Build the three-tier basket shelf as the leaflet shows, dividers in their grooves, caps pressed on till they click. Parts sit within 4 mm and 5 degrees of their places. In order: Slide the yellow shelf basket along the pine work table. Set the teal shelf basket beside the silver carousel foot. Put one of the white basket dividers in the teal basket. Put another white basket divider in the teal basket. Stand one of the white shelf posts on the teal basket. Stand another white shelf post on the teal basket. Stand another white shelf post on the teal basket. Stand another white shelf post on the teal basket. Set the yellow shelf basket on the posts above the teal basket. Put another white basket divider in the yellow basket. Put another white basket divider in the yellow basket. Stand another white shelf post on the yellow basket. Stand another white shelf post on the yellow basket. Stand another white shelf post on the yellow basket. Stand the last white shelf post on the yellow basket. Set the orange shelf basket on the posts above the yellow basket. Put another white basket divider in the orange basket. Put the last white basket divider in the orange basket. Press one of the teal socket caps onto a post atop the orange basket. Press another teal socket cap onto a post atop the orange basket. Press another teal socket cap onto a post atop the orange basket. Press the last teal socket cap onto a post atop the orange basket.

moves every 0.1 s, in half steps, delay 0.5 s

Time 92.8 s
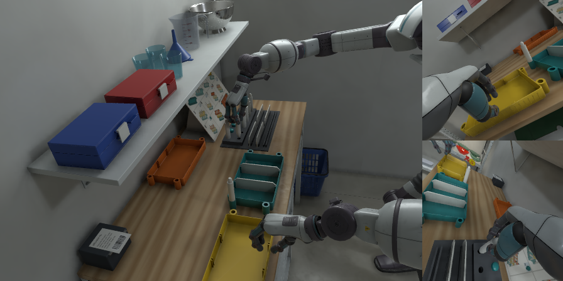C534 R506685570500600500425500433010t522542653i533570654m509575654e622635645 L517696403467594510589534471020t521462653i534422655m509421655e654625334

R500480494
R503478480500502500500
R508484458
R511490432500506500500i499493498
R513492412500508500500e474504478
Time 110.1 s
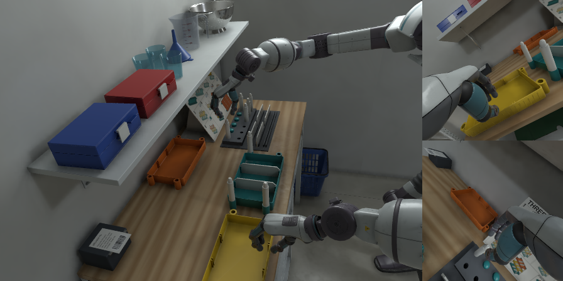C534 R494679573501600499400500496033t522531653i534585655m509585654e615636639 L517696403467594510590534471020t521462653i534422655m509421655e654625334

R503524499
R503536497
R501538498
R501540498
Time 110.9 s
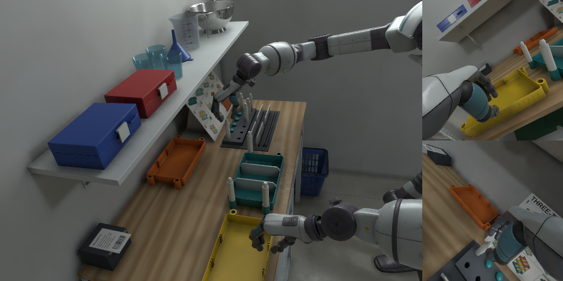C534 R494685573500600500400500496033t522531653i534585655m509585654e616638639 L517696403467594510589534471020t521462653i534422655m509421655e654625334

R500506500t500504500i500493500m500495500
Rt500504500i500493499m500495500
Rt499504500i500493499m500495500
Rt499501500i500494500m500495500
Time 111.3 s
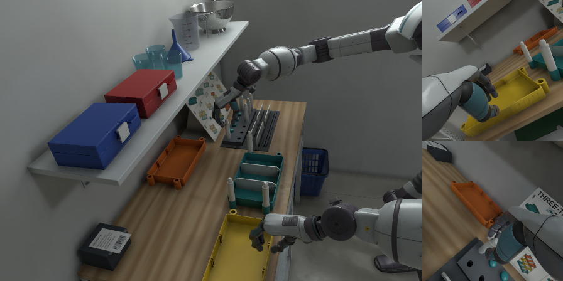C534 R494691573500600500400500496024t522535653i534579655m509581655e617641638 L517696403467594510590534471020t521462653i534422655m509421655e654625334

Rt500505499i499498500m500498499
Rt502515496i498495498m500495497
R500498500t503524492i497492496m499491495
R500490500t503525491i498489495m499489495
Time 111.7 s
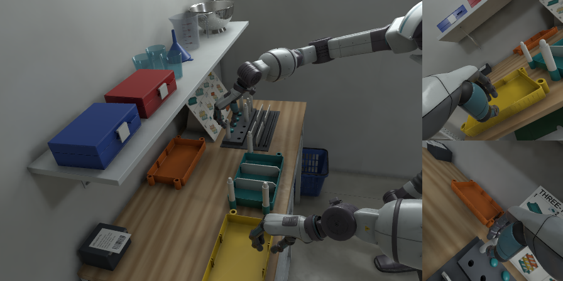C534 R494692573500600500400500496014t522539653i534572655m509575655e617641638 L517696403467594510589534471020t521462653i534422655m509421655e654625334

R500480500t502525491i498487495m499487494e497486503
R500472500
R500468500m499486494
R503474499i497489496
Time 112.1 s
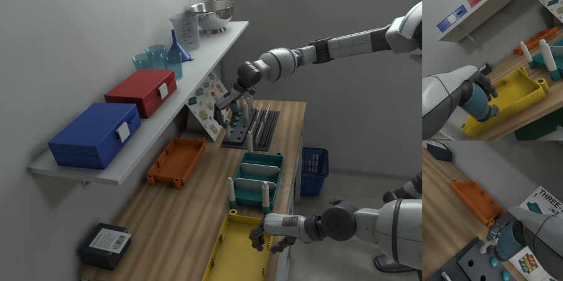C534 R494692573500600500400500496011t522541653i533570655m509575654e617641638 L517697403467594510590534471020t521462653i534422655m509421655e654625334

R500476500
R500484500
hold
hold
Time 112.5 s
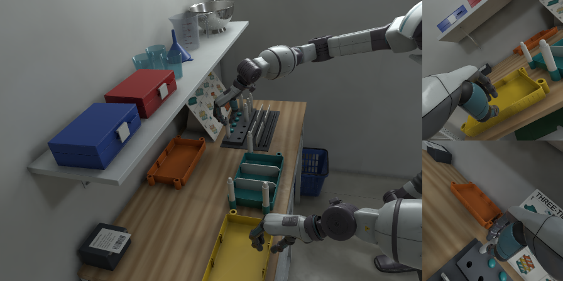C534 R494687573500600500400500496009t522542653i534569654m509575654e616639639 L517696403467594510589534471020t521462653i534422655m509421655e654625334

hold
R500490500
R503482497
R515478486500498500500
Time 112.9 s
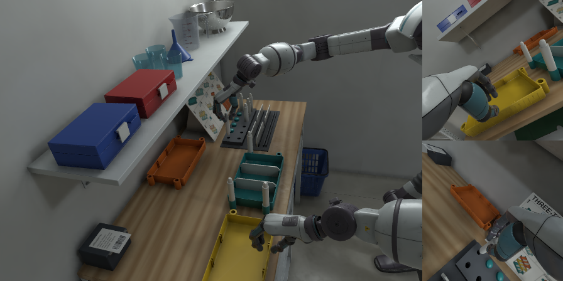C534 R494684573500600500400500496009t522542653i534569654m508574654e616638639 L517696403467594510589534471020t521462653i534422655m509421655e654625334

R531484471500494500500
R552486452500490500500
R568488439500486500500
R579488430499484502500e518496515
R585486425497484501500e516494514
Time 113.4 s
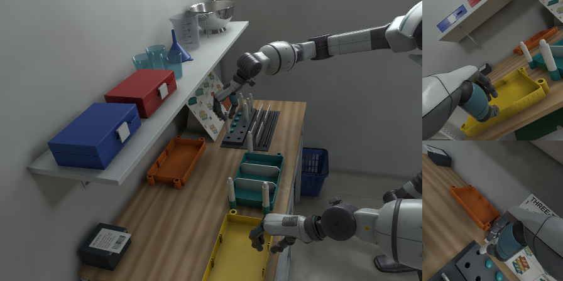C534 R495681572500600500400500496009t522542653i534569654m508574654e616637639 L517696403467594510589534471020t521462653i534422655m509421655e654625334

R589488425498484499500e514494513
R592494424499484497500
R590498423501482498500
R590500423501482498500
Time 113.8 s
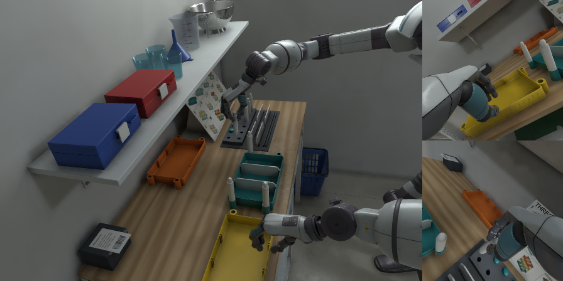C534 R507678561499600500401499487009t522542653i534569654m508574654e619637642 L517697403467594510589534471020t521462653i534422655m509421655e654625334

R588502422500484500500
R583502425500484500500
R573504430499486497500
R559506444501488498500e488510485
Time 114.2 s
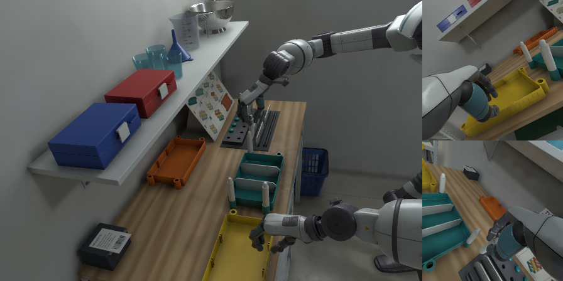C534 R525676546498600500403498477009t522542653i534569654m508574654e622637644 L517696403467594510589534471020t521462653i534422655m509421655e654625334

R538514464501492498500e492508491
R519520481e498508495
R507518492499498497500
hold
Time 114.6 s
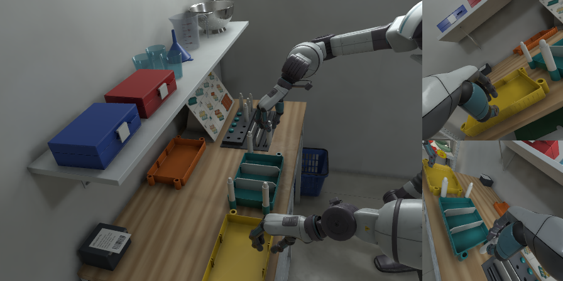C534 R541677531497600500406498466009t522542653i534569654m508574654e621641641 L517696403467594510589534471020t521462653i534422655m509421655e654625334

hold
hold
R499506502
R497514503499500497500
